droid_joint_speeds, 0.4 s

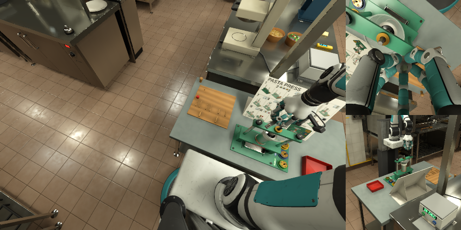R joints 16 -1 123 0 58 -84, 442 -107 348, 0 0 -100, 37 93 0, 22, tips 0 -18 146, 18 -7 146, 11 17 147, -12 17 146, -18 -6 146. Torso joints 722. Base. Camera 0 213 890, 43 19 -88, 41 -91 0

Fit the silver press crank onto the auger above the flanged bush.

[0.13, 0.09, -0.08, -0.01, -0.01, -0.81, 0.95, 0.000, 0.000, 0.000, 0.000, 0.000, 0.000, 0.000, 0.000, 0.000, 0.000, 0.000, 0.000, -0.002, 0.003, 0.000, 0.000, 0.000, 0.000, 0.000]
